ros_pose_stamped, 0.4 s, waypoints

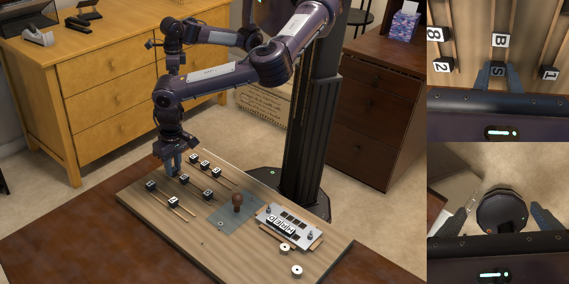R 417 -146 892, 0 0 -100, -34 -94 0, 110. L 541 248 810, 0 0 -100, 90 44 0, 25. Base. Camera 778 1218 1656, -28 -75 -60, -94 35 1
right_pose: {position: {x: 0.4174, y: -0.1464, z: 0.8920}, orientation: {x: -0.985, y: 0.173, z: -0.001, w: 0.000}}
right_gripper: {position: 0.1100}
left_pose: {position: {x: 0.5407, y: 0.2482, z: 0.8101}, orientation: {x: 0.529, y: 0.849, z: -0.002, w: 0.001}}
left_gripper: {position: 0.0250}
base: {forward: 0.0000, left: 0.0000, turn_left: 0.000}

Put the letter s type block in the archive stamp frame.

right_pose: {position: {x: 0.4174, y: -0.1465, z: 0.8919}, orientation: {x: -0.986, y: 0.166, z: 0.000, w: 0.000}}
left_pose: {position: {x: 0.5348, y: 0.2610, z: 0.8501}, orientation: {x: 0.531, y: 0.847, z: 0.000, w: -0.002}}
left_gripper: {position: 0.0199}
base: {forward: -0.0003, left: 0.0005, turn_left: 0.000}
